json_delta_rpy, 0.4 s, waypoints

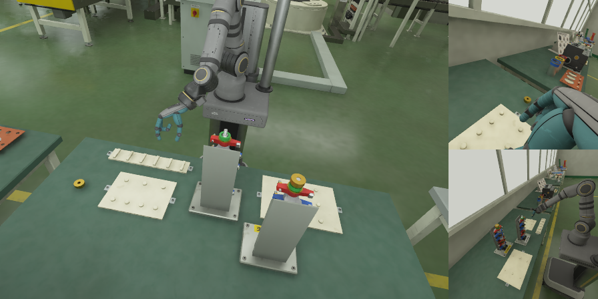R 511 -135 221, 46 7 -88, 20 -98 2, 27, tips 12 12 105, 12 67 106, 5 37 62. Base. Camera 1080 92 721, -75 -6 -66, -17 98 10

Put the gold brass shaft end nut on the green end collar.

{"arm": {"position": {"x": 16.2, "y": -155.0, "z": -85.0}, "rotation": {"roll": 0.1, "pitch": 0.1, "yaw": 1.8}, "thumb": {"thumb_x": 0.1, "thumb_y": -0.7, "thumb_z": 0.0}, "index": {"index_x": 0.0, "index_y": 0.2, "index_z": 0.0}, "middle": {"middle_x": 0.0, "middle_y": 0.0, "middle_z": 0.1}}, "base": {"forward": 0.0, "left": 0.1, "turn_left": 0.0}}
